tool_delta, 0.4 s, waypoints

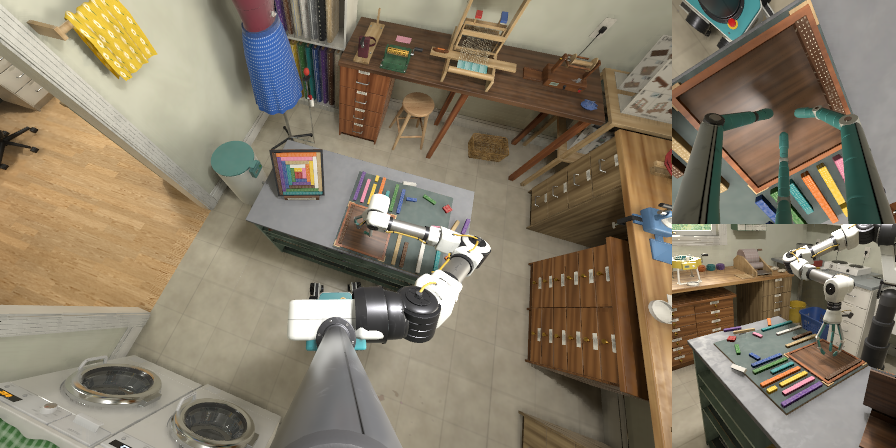R 143 1103 407, -9 99 4, -20 -6 98, 38, tips 0 -25 199, 22 12 200, -22 13 200. Base. Camera 1165, 0 93 36, 100 0 0

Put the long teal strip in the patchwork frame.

R355403481503496500499i500500500m500500500 B500500500
